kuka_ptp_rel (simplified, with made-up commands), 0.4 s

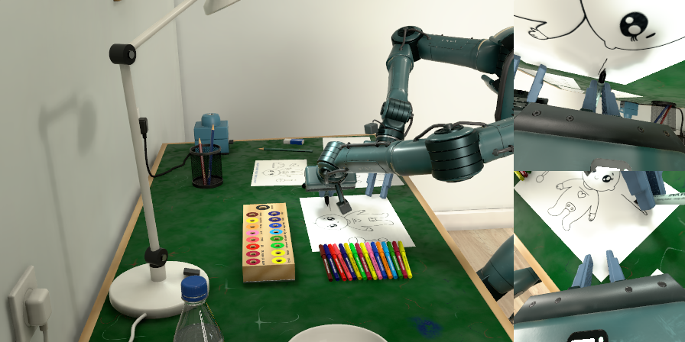R joints 98 46 -121 123 -118 34 31, 411 -74 16, 28 50 -82, 86 -50 0, 26. L joints 81 23 -100 76 127 -38 -57, 533 -53 29, 5 -77 -64, 100 6 -1, 10. Torso joints 266. Base. Camera 624 1404 594, 5 -94 -33, -100 -3 -4

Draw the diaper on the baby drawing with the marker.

L: PTP_REL {A1 -0.35, A2 2.55, A3 0.60, A4 1.68, A5 -0.23, A6 -0.69, A7 -0.74}
L: GRIP(0.0)
